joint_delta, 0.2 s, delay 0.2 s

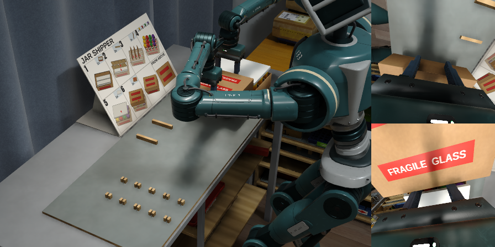R joints 107 33 -107 107 -80 80 -19, 427 -116 125, 1 -2 -100, 100 0 1, 60. L joints 86 27 -81 104 87 -98 -14, 427 72 126, 0 1 -100, 100 0 0, 60. Torso joints 360. Base. Camera -278 1465 1120, 40 -72 -58, -88 -48 0

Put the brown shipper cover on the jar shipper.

R538623494542511529428500 L526357507400514490540499 B500500500
